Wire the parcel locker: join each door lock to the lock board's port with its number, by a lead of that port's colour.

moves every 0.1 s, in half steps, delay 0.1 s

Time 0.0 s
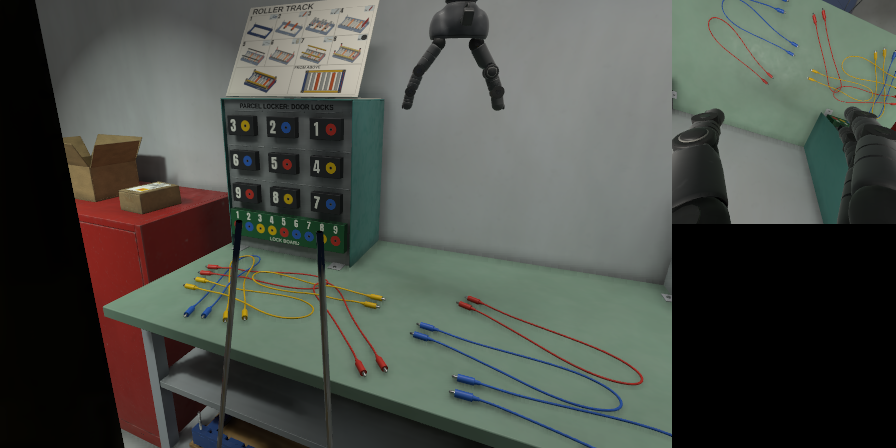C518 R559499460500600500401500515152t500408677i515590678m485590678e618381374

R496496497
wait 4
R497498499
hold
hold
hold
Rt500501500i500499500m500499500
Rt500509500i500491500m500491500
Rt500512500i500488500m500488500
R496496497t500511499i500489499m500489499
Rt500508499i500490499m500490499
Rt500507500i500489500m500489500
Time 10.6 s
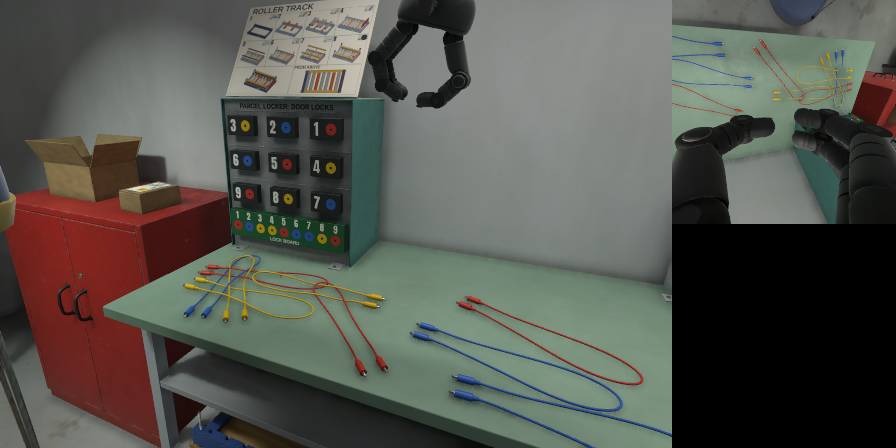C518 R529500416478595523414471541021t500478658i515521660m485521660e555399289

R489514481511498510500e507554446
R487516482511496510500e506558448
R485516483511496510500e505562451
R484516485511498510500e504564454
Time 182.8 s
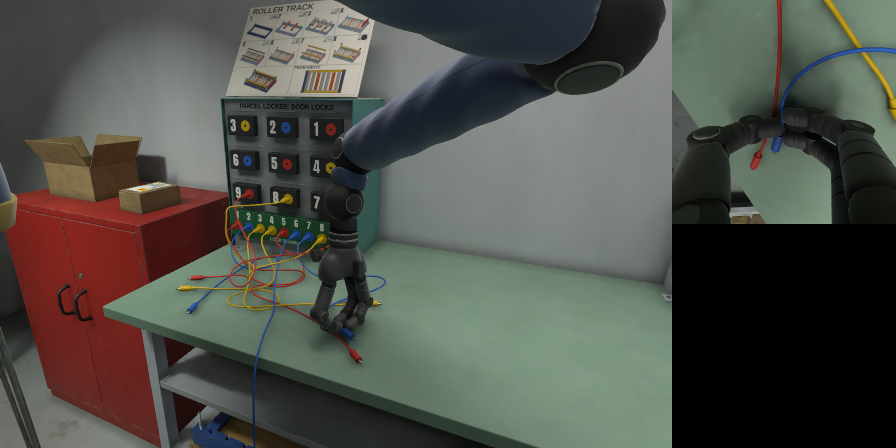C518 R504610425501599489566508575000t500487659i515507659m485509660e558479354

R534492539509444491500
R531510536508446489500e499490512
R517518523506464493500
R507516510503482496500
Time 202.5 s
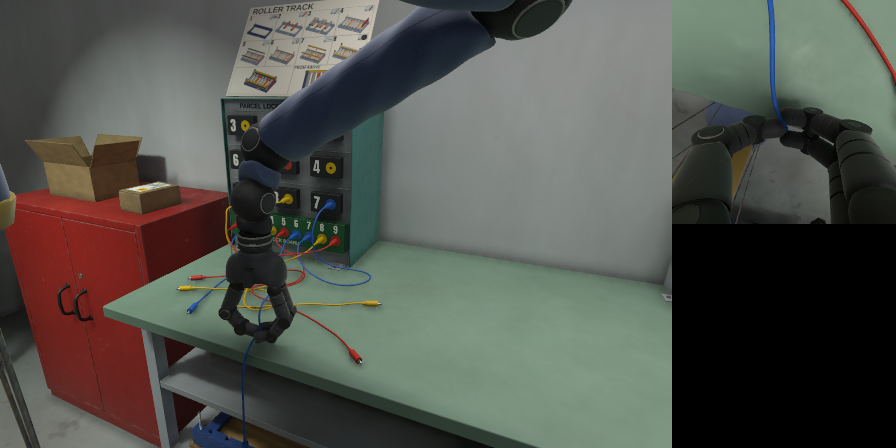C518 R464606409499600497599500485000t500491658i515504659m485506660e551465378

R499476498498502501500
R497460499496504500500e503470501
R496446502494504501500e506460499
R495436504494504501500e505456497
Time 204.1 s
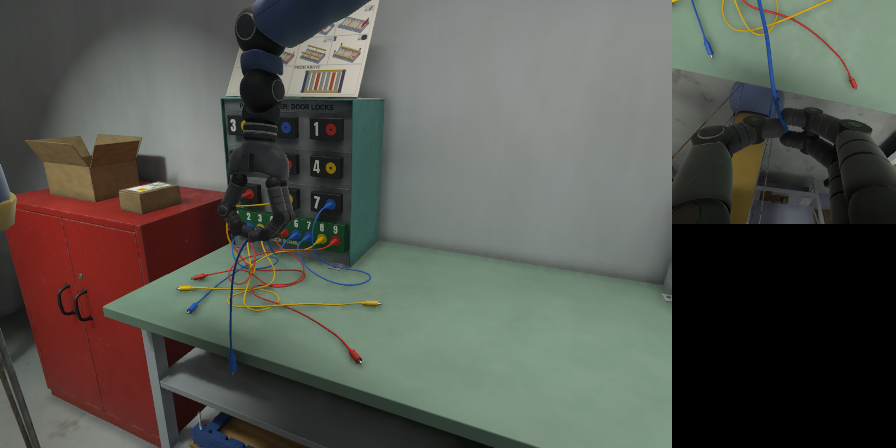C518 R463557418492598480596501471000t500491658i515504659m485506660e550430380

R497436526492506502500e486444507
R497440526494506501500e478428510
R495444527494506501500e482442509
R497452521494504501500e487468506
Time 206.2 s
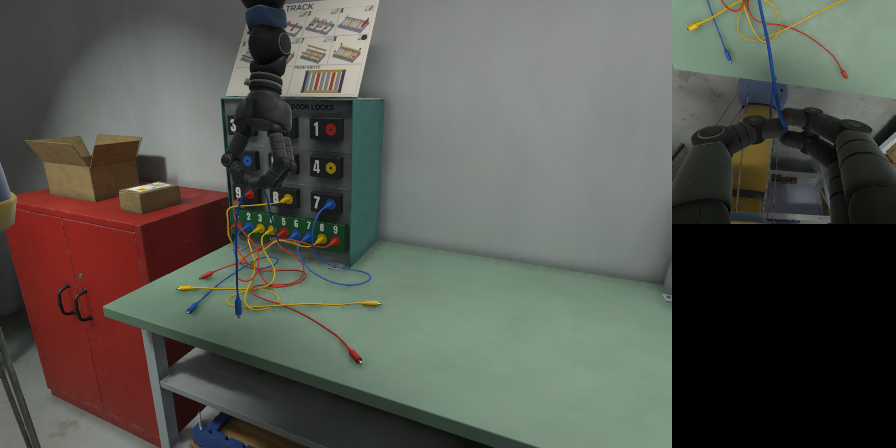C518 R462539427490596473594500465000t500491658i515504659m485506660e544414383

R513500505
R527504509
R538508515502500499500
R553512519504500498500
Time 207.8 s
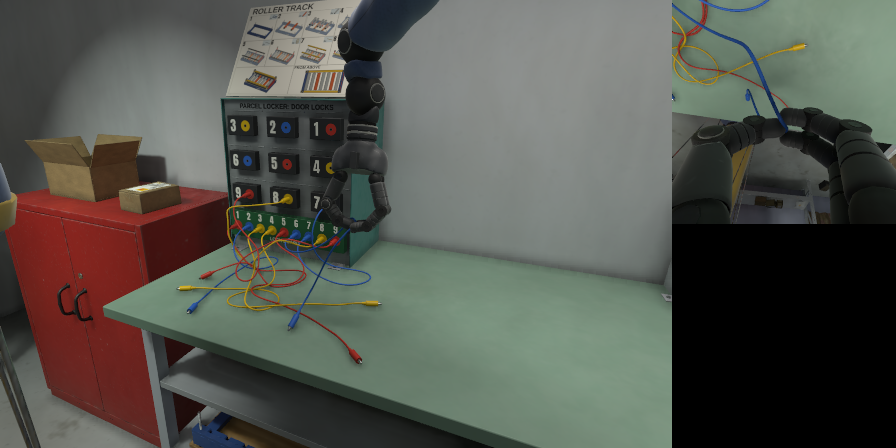C518 R512565435494598483595501469000t500491658i515504659m485506660e556427363

R554558501505500497500
R548560504507498497500e516554477
R545566501507498497500e513562481
R538570500507498497500
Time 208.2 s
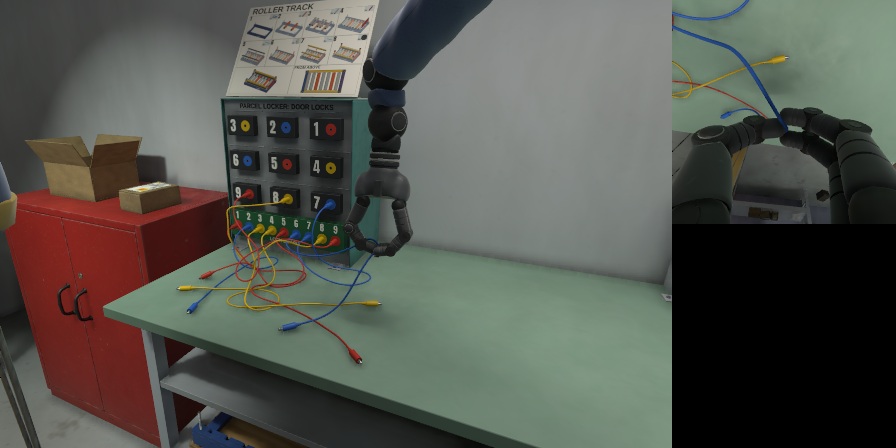C518 R524579436495599487595501470000t500491658i515504659m485506660e559437360

R531572501507498497500
R523574502507498497500
R517576503
R510574502505500497500
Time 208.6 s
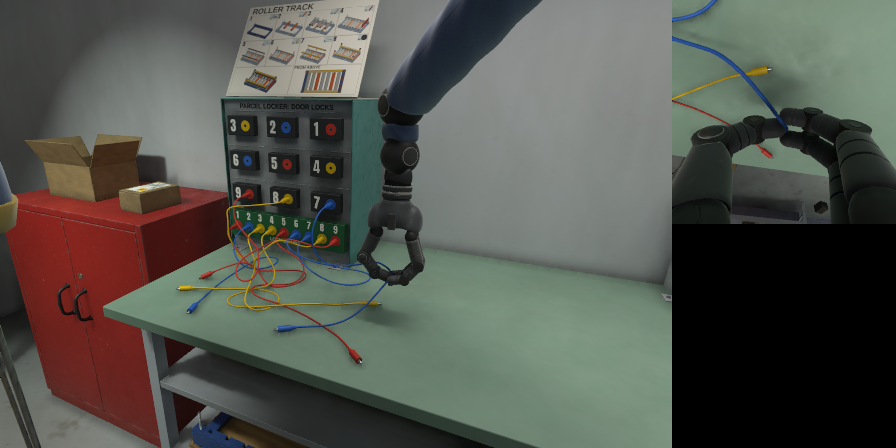C518 R530595436497599490596500471000t500491658i515504659m485506660e559446361

R504570505505500497500
R499558503506498499500e501558493
R496544502e500552496
R496528497e499534498
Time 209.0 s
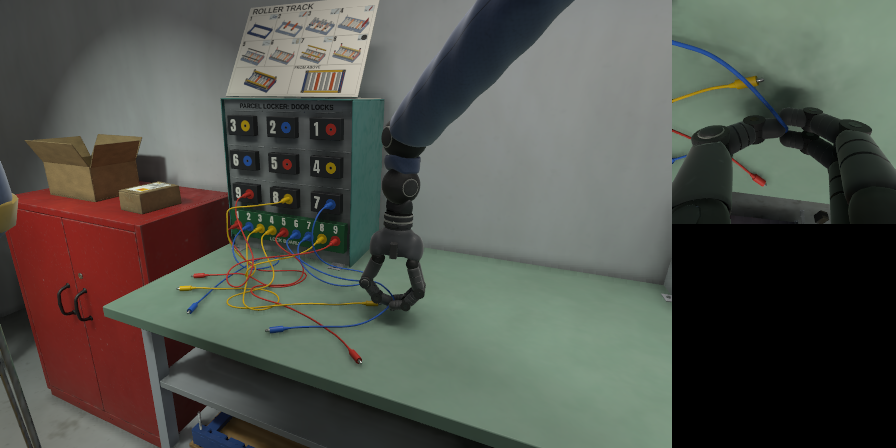C518 R531609437497600492596501472000t500491658i515504659m485506660e559457361

R496514502t500505497
R496504500502500499500t500498499i500505500m500503499
Rt500484501i500520502m500518501
Rt500475501i500523501m500523500
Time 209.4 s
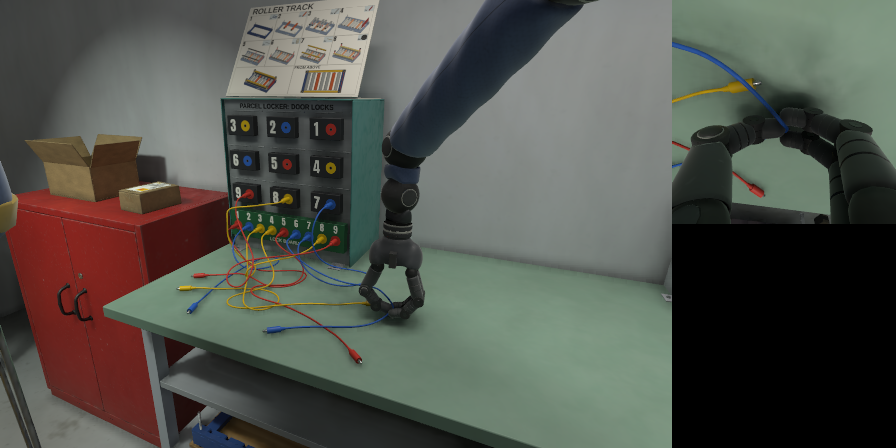C518 R531611437497600493596500472000t500487658i515509659m485509659e559458361

Rt500475502i500524501m500524500
Rt500486501i500516500m500516500
hold
hold
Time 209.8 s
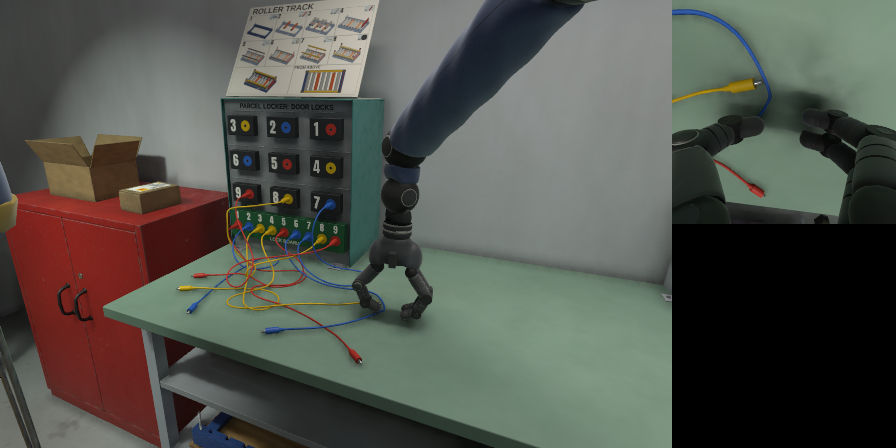C518 R531611437497600493596501472047t500464660i515533660m485533660e559458361

hold
Rt500500499
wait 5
R497494499
R497490499
R497486499
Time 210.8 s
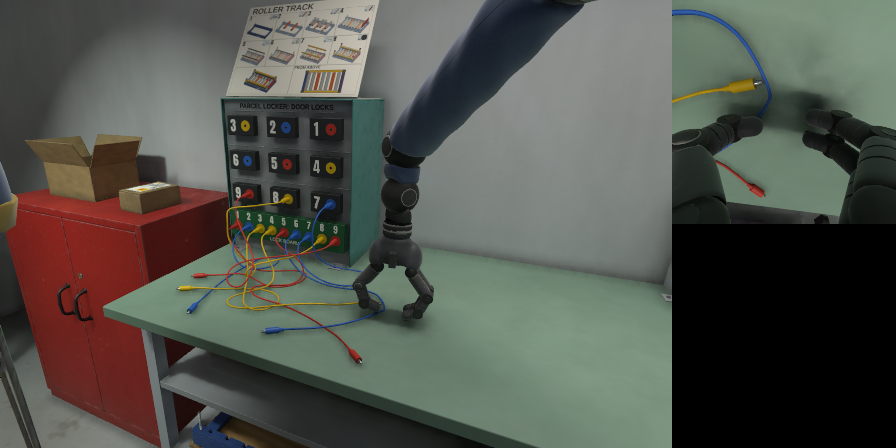C518 R531610437497600493596501472048t500464659i515534660m485534660e559458361

R497484499
R499480498
R499478498
R497474499
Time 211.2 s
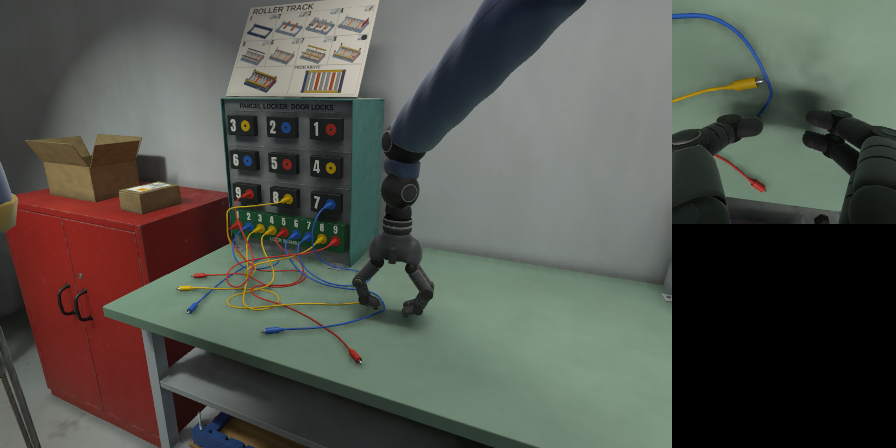C518 R531607437497600493596501472048t500464659i515534660m485534660e559456359

R496474500
R498476501
R497480499
hold
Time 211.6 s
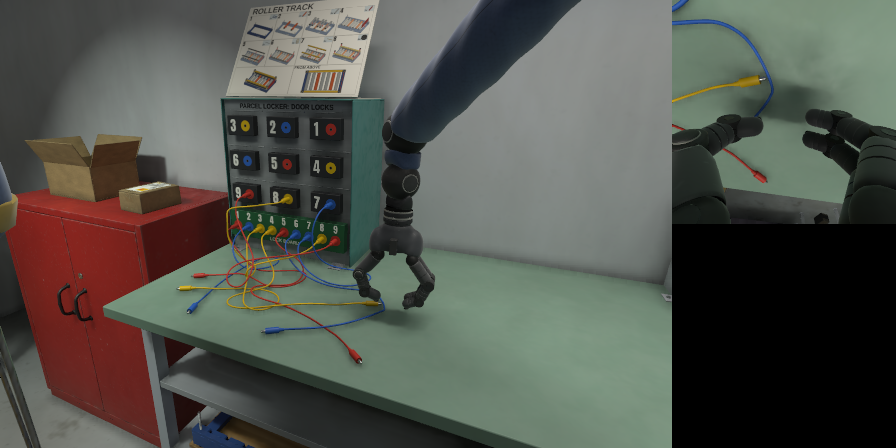C518 R531603437497600494596501472048t500464659i515534660m485534660e560454358

R497494499
hold
hold
R497494499501510497500t500508500i500492500m500492500
R496492500500524496500t500512500i500488500m500488500
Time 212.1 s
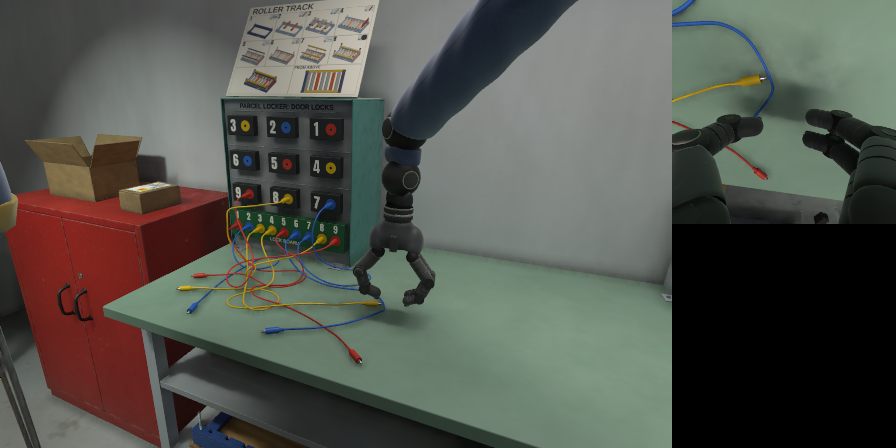C518 R531602437498600493596500471048t500464659i515534660m485534660e560454358

R492488502500544496500i500488500m500488500
R489488505500560496500t500504500i500495500m500495500
R487488506499572494500t500501500i500497500m500497500e498512505
R484490508499578494500t500501500e497512508
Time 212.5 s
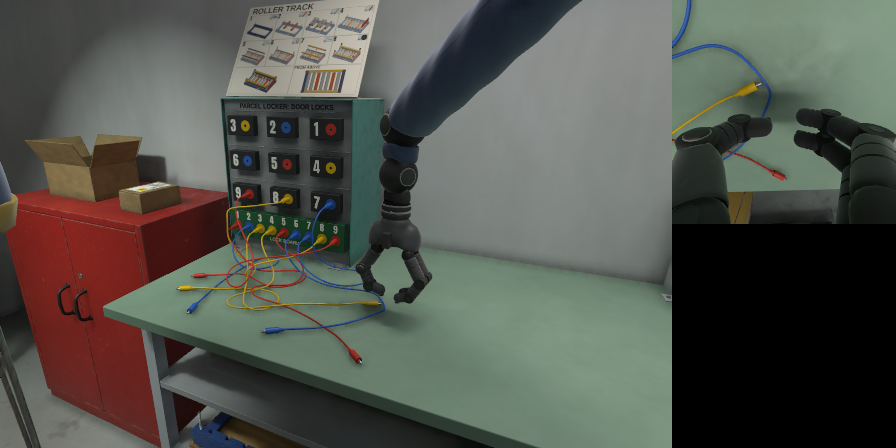C518 R530600438499600494580498440026t500475659i515523660m485523660e560456357

R480490509501584493500t500502500e498516501
R481494507501584493500t500500499i500498499m500498499e498522501
R482496509501586493500t500502498i500497499m500497499e496522506
R480498509501586493500t500501500i500499500m500499500e496524506
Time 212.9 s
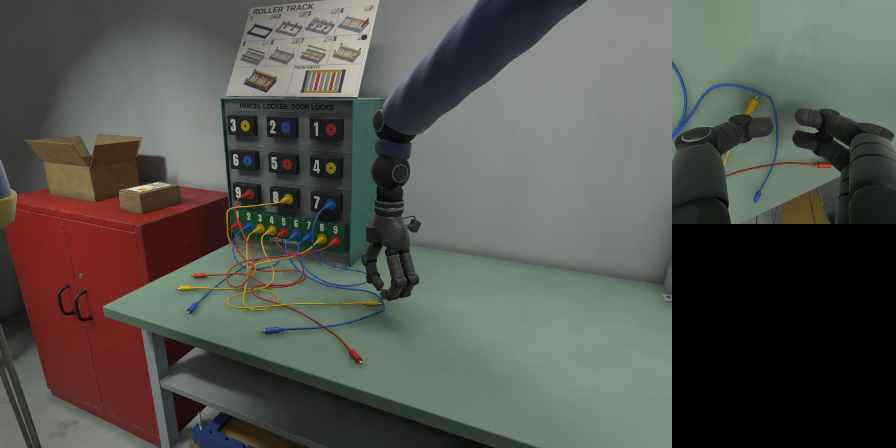C518 R526599440500600495531495405023t500476658i515521660m485521660e560459358

R480494509501584493500i500501500m500501500e496522506
R480496509503584492500e496522506
R482498509503584492500e496520506
R482498509504584494500e495518509
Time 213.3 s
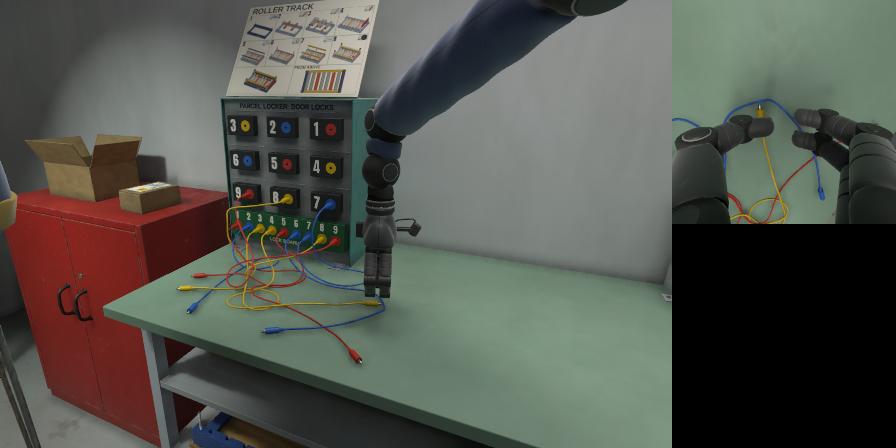C518 R523599442502600496469497405022t500477659i515521660m485521660e559463359

R481498511504584494500
R481498511504586494500
R482500509504584494500
R482500509505586496500
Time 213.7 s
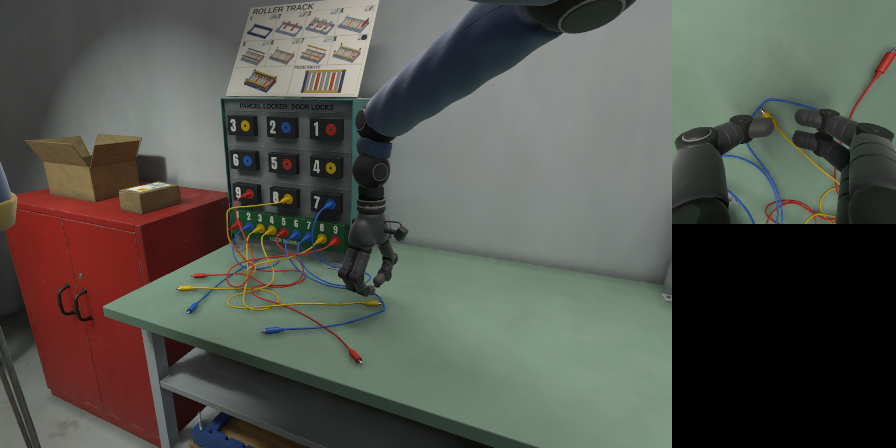C518 R520599444504600496420501440022t500477659i515521660m485522660e558467361

R482500509505586496500e494520507
R482502509506584495500e494518510
R480500509506584495500e494518510
R479502508506584495500
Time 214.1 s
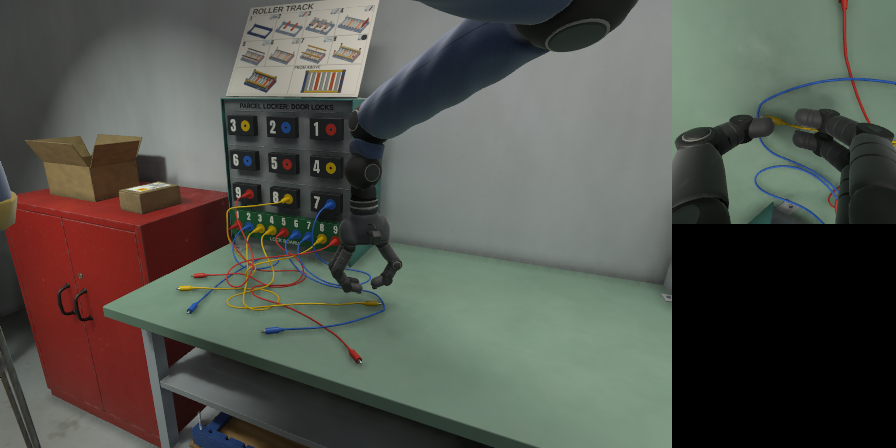C518 R516600447506600498400506498022t500477659i515521660m485522660e557471362

R483502510506584495500
R483502510507586497500
R484504508507584497500e493498519
R484504508507586497500e493490523
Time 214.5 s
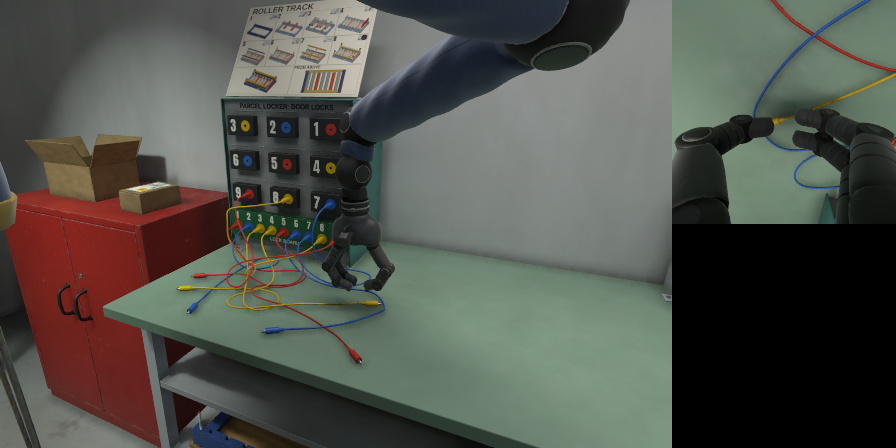C518 R513601449507600498418507557022t500477659i515521660m485522660e555474365

R483502510507584497500e493504517
R482506509507584497500e492522511
R485506510509578496500e491526509
R488508508507570497500e492526506
